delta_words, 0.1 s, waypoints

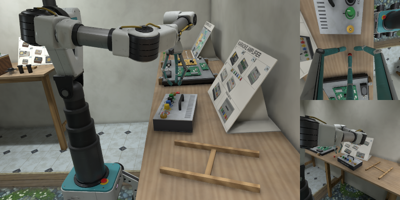R 92 376 1100, -1 100 0, -72 -1 70, 30, tips 0 -22 199, 19 11 200, -18 11 199. Base. Camera 471, -3 38 92, 100 9 0

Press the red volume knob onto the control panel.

R right 14 down 30 away 52 ccw 8 tipright 1 close 1t500500500i500500500m500500500 B500500500
